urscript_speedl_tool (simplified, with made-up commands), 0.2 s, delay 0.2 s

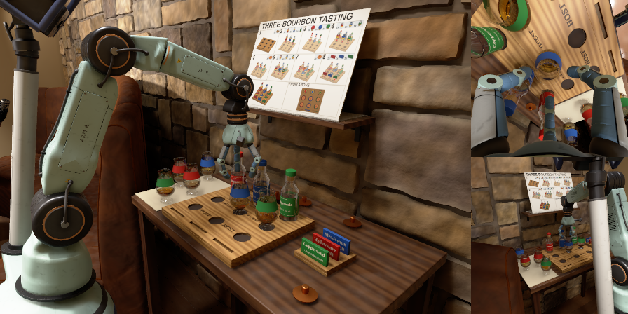R 7 330 929, 2 100 -2, -90 2 44, 65, tips 0 -41 146, 35 20 147, -35 20 146. Base. Camera 486, 0 29 96, 100 1 0

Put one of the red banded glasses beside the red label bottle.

speedl(in_tool([-0.082, 0.193, -0.032, 0.12, 0.01, -0.10]), a=5)
rq_move(138)
set_thumb([0.000, 0.000, 0.000])
set_index([0.000, 0.000, 0.000])
set_middle([0.000, 0.000, 0.000])
set_base([0.000, 0.000, 0.00])
